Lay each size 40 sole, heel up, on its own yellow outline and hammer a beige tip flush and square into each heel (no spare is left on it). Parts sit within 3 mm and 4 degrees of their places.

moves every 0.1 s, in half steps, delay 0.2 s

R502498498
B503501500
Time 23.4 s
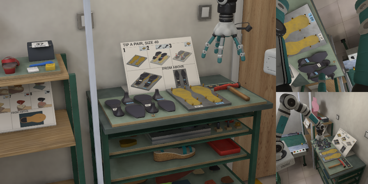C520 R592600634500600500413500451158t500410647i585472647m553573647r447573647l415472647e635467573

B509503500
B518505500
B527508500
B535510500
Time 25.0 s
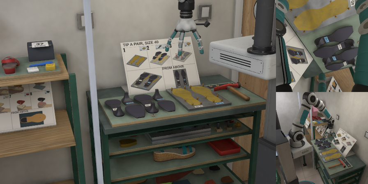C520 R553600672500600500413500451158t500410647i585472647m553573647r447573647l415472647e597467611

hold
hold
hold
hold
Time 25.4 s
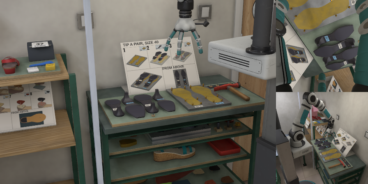C520 R553600672500600500413500451158t500410647i585472647m553573647r447573647l415472647e596467611

hold
hold
hold
Ri504499498l496499498
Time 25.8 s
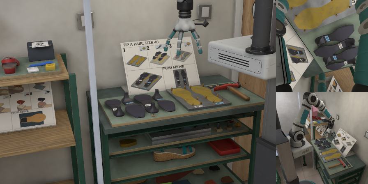C520 R553600672500600500413500451158t500410647i585472647m553573647r447573647l415472647e596467611

Ri512496494l488496494
Ri513496493l487496493
Ri517495490l483495490
Ri513496491l487496491
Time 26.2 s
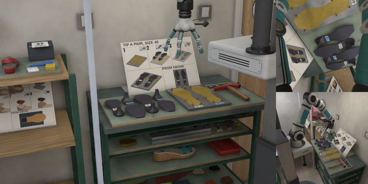C520 R553600672500600500413500451158t500410647i597468641m553573647r447573647l403468641e596467611

Ri512496491l488496491
Ri508497493l492497493
hold
R500500498t500501500m499499500r501499500
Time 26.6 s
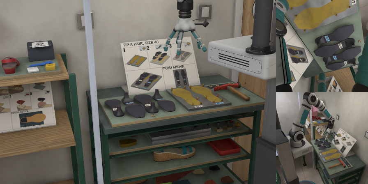C520 R553600672500600500413500451158t500410647i611464631m553573647r447573647l389464631e596467611

R487510496500502500500t500505500m497496500r503496500
R467524490500506500500t500508500m495494500r505494500
R442542481500508500500t500510500m495492500r505492500
R423556476500510500500t500510500m494492500r506492500
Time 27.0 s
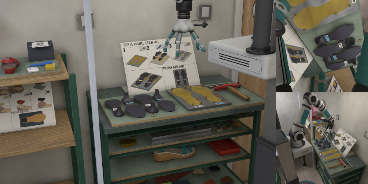C520 R549603671501600500412500453153t500415647i610464632m549568647r451568647l390464632e593469613

R413564474500512502500t500508500m494492500r506492500
R410566471502512502500t500506500m494492500r506492500
R410566471502512502500t500505500m494491500r506491500
R410568471500514502500t500506500m494491500r506491500
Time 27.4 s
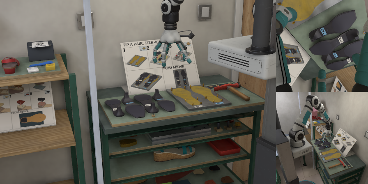C520 R531616666501600500408501460129t500427647i610464632m542558647r458558647l390464632e579478617

R409568473500514502500t500507500m494491500r506491500
R407566473502512502500t500508500m494491500r506491500
R407566473502512502500t500508500m493491500r507491500
R410566471500512502500t500508500m493491500r507491500
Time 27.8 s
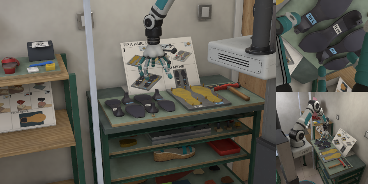C520 R510631660501600500405501469106t500435647i610464632m535547647r465547647l390464632e564492619

R414564472500512502500t500508500m493491500r507491500
R421558475502512502500t500508500m497496500r503496500
R440544483502510502500t500509500m497495500r503495500
R459528489t500510500m497496500r503496500
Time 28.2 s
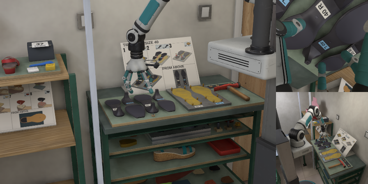C520 R491645654501600500402501478082t500446647i610464632m527538647r473538647l390464632e552509617

R481512494500502502500t500506500
Rt500506500
Rt500505499m497497499r503497499
Rt500503500i503499497m500500499r500500499l497499497
